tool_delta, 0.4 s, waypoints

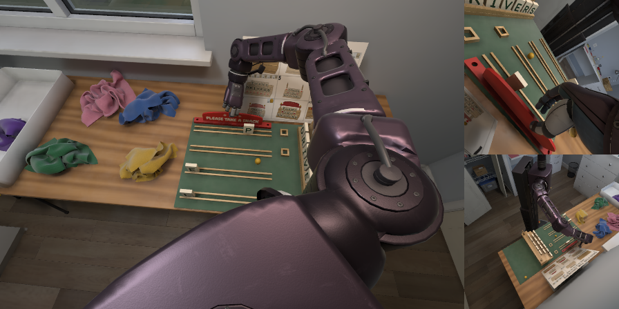R 2 554 459, -23 96 17, -4 17 -98, 21, tips 13 23 105, 20 56 105, 5 56 105, -8 34 55, -18 33 50. Base. Head -32 64. Camera 655, 0 90 44, 100 0 0

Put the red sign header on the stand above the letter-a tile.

R509505537500501500501t500500500m500500500l500500499 B500500500
